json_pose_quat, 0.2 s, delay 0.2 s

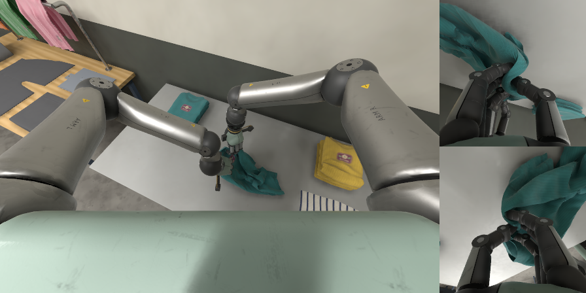R 502 -58 910, -8 2 -100, -89 -46 7, 0, tips 0 -1 140, 23 -1 142, 0 16 148, -23 3 144. L 404 -15 919, 34 -18 -92, 15 98 -13, 2, tips 0 5 141, 23 -7 146, 0 -15 148, -23 -2 143. Base. Head 0 60. Camera 123 0 1599, 49 0 -87, 0 -100 0
{"right": {"position": [0.502, -0.058, 0.910], "rotation": [0.014, 0.853, -0.520, -0.040], "gripper": 0.000, "thumb": [0.000, -0.001, 0.140], "index": [0.023, -0.001, 0.142], "middle": [0.000, 0.016, 0.148], "ring": [-0.023, 0.003, 0.144]}, "left": {"position": [0.404, -0.015, 0.919], "rotation": [0.180, 0.062, 0.979, -0.079], "gripper": 0.002, "thumb": [0.000, 0.005, 0.141], "index": [0.023, -0.007, 0.146], "middle": [0.000, -0.015, 0.148], "ring": [-0.023, -0.002, 0.143]}, "base": [0.000, 0.000, 0.000], "head": [0.001, 1.050]}

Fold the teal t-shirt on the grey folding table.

{"right": {"position": [0.521, -0.071, 0.978], "rotation": [-0.025, 0.873, -0.487, -0.021], "thumb": [0.000, 0.012, 0.133], "index": [0.023, -0.003, 0.141], "middle": [0.000, -0.003, 0.141], "ring": [-0.023, -0.002, 0.141]}, "left": {"position": [0.410, -0.020, 0.975], "rotation": [0.187, 0.078, 0.978, -0.042], "gripper": 0.000, "thumb": [0.000, -0.010, 0.133], "index": [0.023, 0.003, 0.141], "middle": [0.000, 0.002, 0.141], "ring": [-0.023, 0.002, 0.141]}, "head": [0.002, 1.047]}
